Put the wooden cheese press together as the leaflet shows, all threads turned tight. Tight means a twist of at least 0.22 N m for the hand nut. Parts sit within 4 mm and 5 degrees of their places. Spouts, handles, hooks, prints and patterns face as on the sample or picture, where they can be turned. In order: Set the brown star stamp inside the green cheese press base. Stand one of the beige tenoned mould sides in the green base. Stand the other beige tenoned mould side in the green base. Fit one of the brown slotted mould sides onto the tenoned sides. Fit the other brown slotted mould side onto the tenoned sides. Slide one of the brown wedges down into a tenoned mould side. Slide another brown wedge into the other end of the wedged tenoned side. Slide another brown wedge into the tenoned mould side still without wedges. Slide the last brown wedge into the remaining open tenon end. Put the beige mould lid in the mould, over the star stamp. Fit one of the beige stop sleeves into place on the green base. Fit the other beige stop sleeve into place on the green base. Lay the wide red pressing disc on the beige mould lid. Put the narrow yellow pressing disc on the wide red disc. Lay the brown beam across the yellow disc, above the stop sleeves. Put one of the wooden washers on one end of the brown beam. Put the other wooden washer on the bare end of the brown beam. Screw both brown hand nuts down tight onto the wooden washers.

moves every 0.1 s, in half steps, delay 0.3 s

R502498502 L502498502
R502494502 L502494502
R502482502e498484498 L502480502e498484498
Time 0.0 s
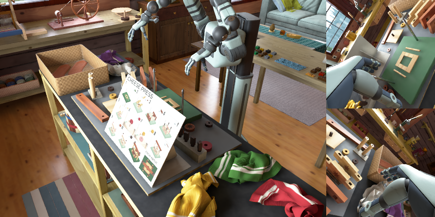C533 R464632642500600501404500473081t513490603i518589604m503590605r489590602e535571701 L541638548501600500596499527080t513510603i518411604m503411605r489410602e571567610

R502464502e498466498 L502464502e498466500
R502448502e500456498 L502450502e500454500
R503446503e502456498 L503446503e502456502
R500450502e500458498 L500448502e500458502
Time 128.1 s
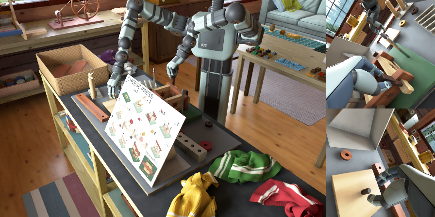C533 R439678559500600500454500411033t513517605i520562605m505562605r492534555e464580630 L514659576504600500586497551003t513473604i514453605m505462553r492464546e583573560

Li500499500
Li500499500
L504498501t500501500
L504480501t500502500i499498500
L502462502t500504500i499496499
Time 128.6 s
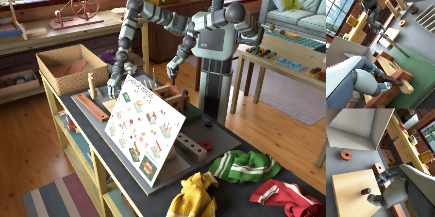C533 R439678559500600500454500411033t513517605i520562605m505562605r492534555e464580630 L514660576504600500586497551006t513475604i514451606m505462553r492464546e583573560

L502454502
L502456502t500501500i500496500m500502503r500501503
L502472502t500499500m500501503r500501504
Lt500498500m500501506r500501504
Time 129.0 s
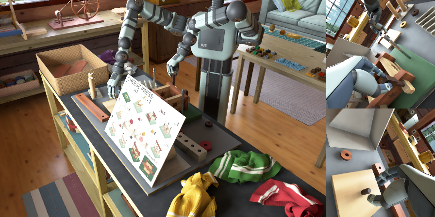C533 R439678559500600500454500411033t513517605i520562605m505562605r492534555e464579630 L514654576504600499586497551011t513478604i513448605m505462553r492464546e585570561

Lm500499504r500501505
Lm500500503r500501504
Lt500498500i500502500m500500505r500501504
Lt499495500i500505500
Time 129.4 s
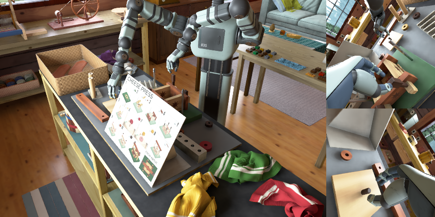C533 R439678559500600500454500411033t513517605i520562605m505562605r492534555e464580630 L514650576504600500586497551010t513477604i513445605m505463558r492465551e586568562

Li500505500r500500502
Lt499495500i500506500
L504500501t500495500i500506500
L506510501t501495500i501506500
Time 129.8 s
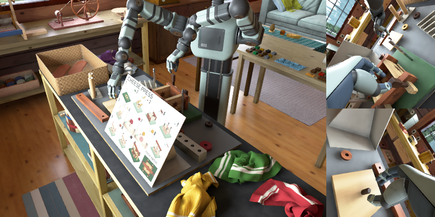C533 R439678559500600500454500411033t513517605i520562605m505562605r492534555e464580630 L514650576504600500586497551004t512473605i513449606m505464562r492466555e586568562

L507522503t500495500i501506499
L505526505t500495500
L505526505t500495500
L505530503t500497498i500503499m500500499e486522491
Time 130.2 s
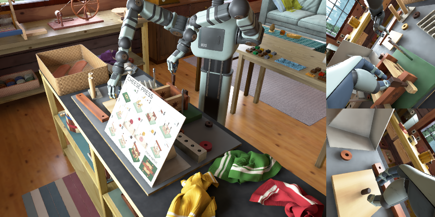C533 R439678559500600500454500411033t513517605i520562605m505562605r492534555e464580630 L514653576504600500586497551000t513468605i514455606m505463563r492466556e586569561

L507538503t501494497i501507498m500500498r500500498e484526491
L504542501m500500497e482526494
L506542499m500500497r500500497e484524493
L504532501m500500497e487520495
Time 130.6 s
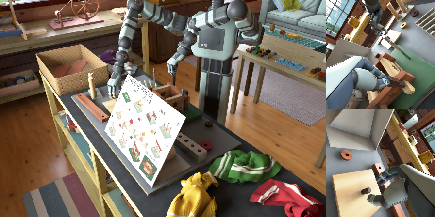C533 R439678559500600500454500411033t513517605i520562605m505562605r492534555e464580630 L514656577503600499586498551000t512468605i514458605m505463562r492466555e584572560

hold
R502498502 Lm500500498r500500498
L506510501500500498500
hold
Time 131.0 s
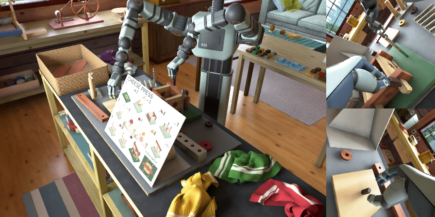C533 R439678559500600500454500411033t513517605i520562605m505562605r492534555e464580630 L514661577503600500586498551000t512468604i514460605m505463559r492466553e582574560

L504510501
L504502501
L504492501
Lm500500499r500499499
L504500501
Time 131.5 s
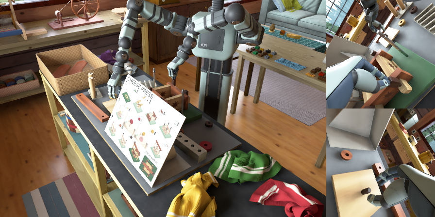C533 R439678559500600500454500411033t513517605i520562605m505562605r492534555e464580630 L514661577504600499586497551000t512468604i514459605m505463557r492466551e582574560

L504514501t501491498i501506498
L504526501
L505536503
L504542501
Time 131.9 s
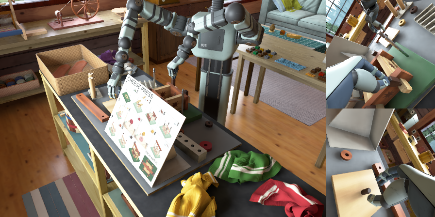C533 R439678559500600500454500411033t513517605i520562605m505562605r492534555e464579630 L514660577504600499586497551000t512468604i514459605m505463556r492465550e582574560

L504534501
hold
L504506501
L502492500
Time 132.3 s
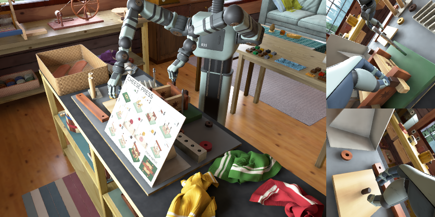C533 R439678559500600500454500411033t513517605i520562605m505562605r492534555e464580630 L514664577503600499586498551000t512468605i514460605m505463556r492465550e580576560

L502480500
L504470501
L505476503m500500501
Lt501491497r500500501
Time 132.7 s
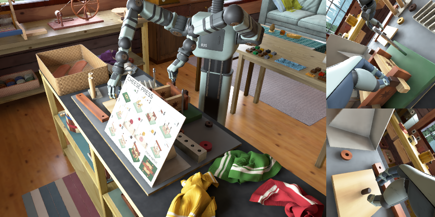C533 R439678559500600500454500411033t513517605i520562605m505562605r492534555e464580630 L514663576504600499586497551000t512467605i514459605m505463556r492465550e581575560

L502496502t501490497i501507497
Lt502489497i502508497m500500499r500500499
Lt502487496i502511496m500499498
R502506502t500503500i500496500m500497500 L502500502t502487495m500500498r500500498
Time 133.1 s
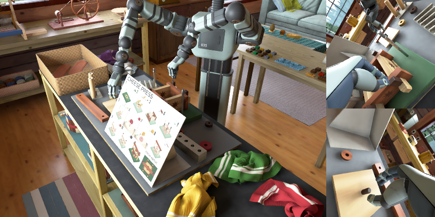C533 R439678559500600500454500411033t513517605i520562605m505562605r492534555e464579630 L515660577504600499586497551000t512466605i514459605m505463557r492465551e582573561

R500518502t500505500i500495500m500495500 Lt501493498i500507498m500500498r500499498
R498528502i500495500m500495500 Lt501499500i499498501m500500501r500500501
R500530500t500505500i500495500m500495500 Li499498500m500500503r500501503
R502530500t500505500i500495500m500495500 Lt502495498i501503499m500500504r500501504
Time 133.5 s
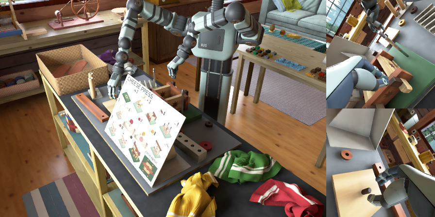C533 R439680559500600500454500411028t513519605i520559605m505560605r492534555e464581629 L515660577504600499586497551000t511466605i515459605m505463555r492465549e582573561

R502528502i500495500m500495500 Lt501494498i501505498r500501502
R502520502t500504500i500494500m500495500 Lt501494498m500500501
R502510502t500505500i500494500m500495500 Lm500500499r500500499
Rt500505500i500494500m500495500
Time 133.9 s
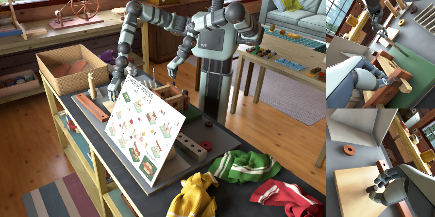C533 R439687559500600500454500411017t513524605i520554605m505554605r492534555e462585627 L514660577504600499586497551000t512465604i515457606m505463558r492466552e582573561

Rt500501500i500494500m500495500 Lt501495498
Rt500499500i500499500m500495500
R502498502500498500500i500500499m500494500 L511496487500496500500t501497499i500503499
Rt501507498i499496498m500499499 L525494466500486500500t501504500i500496501m500500502r500500502
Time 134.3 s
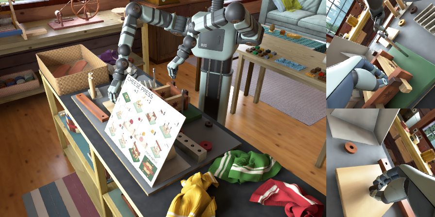C533 R439688559500600500454500411009t512527605i520549606m505548606r492534555e462586626 L515660577504600499586497551000t511465604i515457605m505463558r492466551e582573561

Rt501512497i499493498m500499498r500500498 L542488441500472502500t501511500i499489501m500500504r500501504e536498476
R504498501t501512496 L557484426500460502500t501513500i499487500m500500505
Rt501511497r500500497 L566484420500450502500t500510500i498490500r500500503
Ri498493498m500498499 L566488420500444500500t500505500
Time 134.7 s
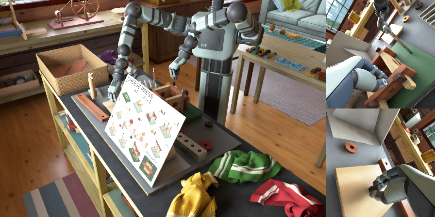C533 R439688559500600500455500411008t513526605i520548606m505545606r492534555e462586626 L517659572504600500582497557000t511467604i515455606m505463558r492466552e584572560

R502484502t501509498r500500498 L560494421500442500500t500501500i499499500
R502460502r500500498 L550500421498442500500
R510432498 L544506421498440502500e497498503
R522414497t502510497i498492497r500500498 L537510418498440502500e486504503
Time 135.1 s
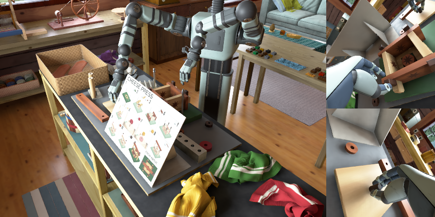C533 R439688559500600500455500411006t512528604i521548606m505546605r492534552e462586627 L530656555503600501556497583011t512478604i513444606m505463563r492466556e593570556

R539406493500502500500t502511497i498491497m500497499r500500498 L532512413498442500500e479508505
R553406490t503512496m500496498r500501498 L529514408498442500500e472514504
R564412486r500501498e535446511 L528514404498444500500e468518505
R573416486e541450507 L525514400498448500500e466526502
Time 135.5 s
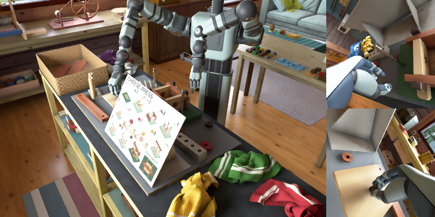C533 R441674558500600500455500411006t512528605i520548606m505546605r492534550e465578630 L537658537501600501516498599011t512477604i513444606m505463563r492466556e593570556

R583424486500502500500i498490496m499496498r500501499e545452500 L522512407498458500500e470534494
R591434486 L518508424496470501500t501499500
R599450486 L514504454498484500500
R607464491 L508502480498494500500
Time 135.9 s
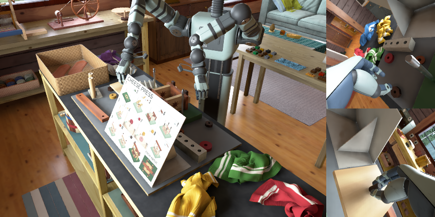C533 R455656555500600500454500411006t512529605i521548606m506546605r492535548e472566634 L542661517500600501477499597011t512477604i513444606m505463563r492466556e588573557

R610482496t503512496m500499499r500501499
R613496500500502500500 L503498503
R612506504 L503498503500500500500
R610512506
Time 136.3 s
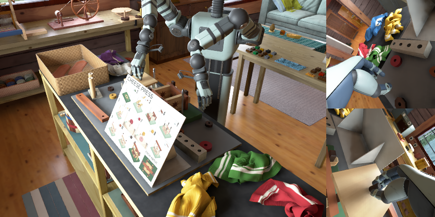C533 R478647552500600500453500411005t512529604i522548606m505544604r492536547e486555631 L544663508500600500467500594010t513477604i513444606m505463563r492466556e585578555

R598514507
R578518509
R551524507i496489496m500499500
R524532505
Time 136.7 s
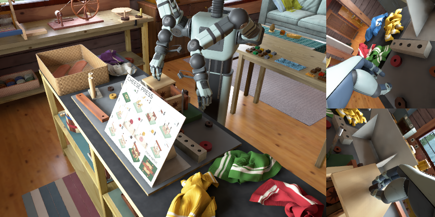C533 R500650553500600500453500412005t512529604i522548606m505545604r492536547e499551623 L544662508500600500467500594010t513477604i513444606m505463563r492466556e585578555

R507528503
R500516502
hold
hold
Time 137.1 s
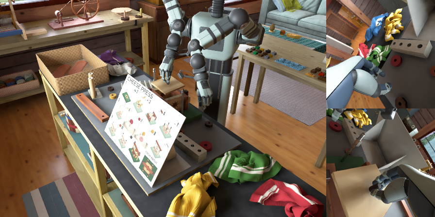C533 R507656554500600500453500412005t512529604i521548606m505545604r492536547e504553617 L544662508500600500467500594010t513477604i513444606m505463563r492466556e585578555

hold
hold
hold
R498498502 L500500502
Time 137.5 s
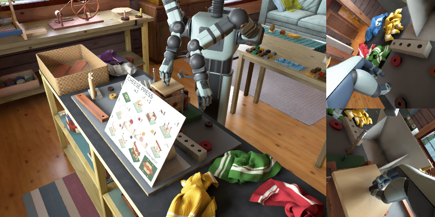C533 R506656554500600500453500412005t512529604i521548606m505545604r492536547e503553616 L544662508500600500467500594010t513477604i513444606m505463563r492466556e585578555

hold
hold
hold
R502502502496504499500
R502506502490508500500
